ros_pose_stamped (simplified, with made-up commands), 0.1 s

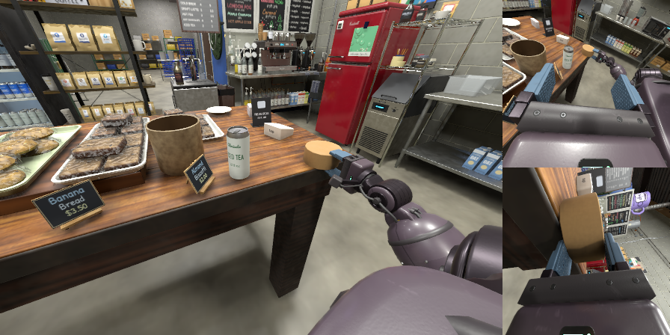R 417 -561 1047, 97 -23 0, 0 -1 100, 54. L 434 78 1353, 18 -98 -10, -98 -19 7, 94. Camera 195 -55 1340, 66 -52 -54, -61 -79 0
right_pose: {position: {x: 0.4169, y: -0.5612, z: 1.0470}, orientation: {x: 0.556, y: 0.435, z: 0.440, w: 0.555}}
right_gripper: {position: 0.0540}
left_pose: {position: {x: 0.4338, y: 0.0777, z: 1.3531}, orientation: {x: 0.588, y: -0.455, z: 0.498, w: 0.448}}
left_gripper: {position: 0.0940}

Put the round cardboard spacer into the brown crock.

right_pose: {position: {x: 0.4170, y: -0.5612, z: 1.0470}, orientation: {x: 0.556, y: 0.436, z: 0.439, w: 0.554}}
right_gripper: {position: 0.0514}
